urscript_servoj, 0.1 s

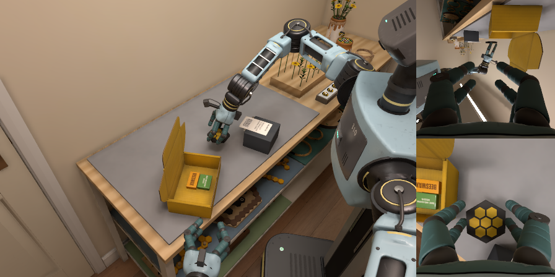R joints 104 55 -115 117 -109 62 -29, 500 -197 107, 37 4 -93, 12 -99 1, 66, tips 19 -41 131, 19 41 131, -19 44 131, -19 -43 131. L joints 66 75 -88 87 -10 74 -20, 443 241 170, 0 -99 -17, 100 0 0, 36, tips 19 26 131, 19 -26 131, -19 -26 131, -19 26 131. Torso joints 675. Base. Camera 381 615 846, 13 -72 -69, -98 -18 0
servoj([1.8125, 0.9641, -2.0079, 2.0483, -1.9083, 1.0891, -0.5100]) # right
rq_move(103) # right
set_thumb([0.019, -0.041, 0.131]) # right
set_index([0.019, 0.041, 0.131]) # right
set_middle([-0.019, 0.044, 0.131]) # right
set_ring([-0.019, -0.043, 0.131]) # right
servoj([1.1534, 1.3071, -1.5430, 1.5174, -0.1718, 1.2997, -0.3551]) # left
rq_move(174) # left
set_thumb([0.019, 0.026, 0.131]) # left
set_index([0.019, -0.026, 0.131]) # left
set_middle([-0.019, -0.026, 0.131]) # left
set_ring([-0.019, 0.026, 0.131]) # left
set_torso([0.675])
set_base([0.000, 0.000, 0.0000])

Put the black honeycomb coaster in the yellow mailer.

servoj([1.8034, 0.7839, -1.9333, 1.9487, -1.7960, 1.0786, -0.6474]) # right
rq_move(102) # right
set_thumb([0.019, -0.042, 0.131]) # right
set_index([0.019, 0.042, 0.131]) # right
set_middle([-0.019, 0.031, 0.130]) # right
set_ring([-0.019, -0.030, 0.130]) # right
servoj([1.1514, 1.3053, -1.5439, 1.5145, -0.1709, 1.3007, -0.3580]) # left
set_thumb([0.019, 0.025, 0.131]) # left
set_torso([0.676])
